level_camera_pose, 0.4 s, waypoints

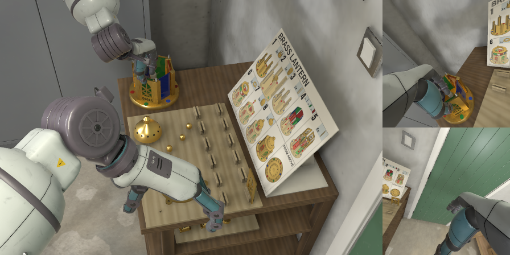R -22 681 405, 0 100 -1, 99 0 -13, 119, tips 21 -14 152, 30 130 154, 6 130 155. L -122 972 1070, 6 100 6, -35 8 -93, 23, tips 21 -36 153, 30 -79 154, 6 -80 155. Base. Camera 1109, 1 75 66, 100 -2 0
R495670351500600499599500487119t500500500i500500500m500500500 L469743517506600506465508407023t500500500i500500500m500500500 B500500500

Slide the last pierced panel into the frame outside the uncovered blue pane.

L473737513505600506460507408023t500501500
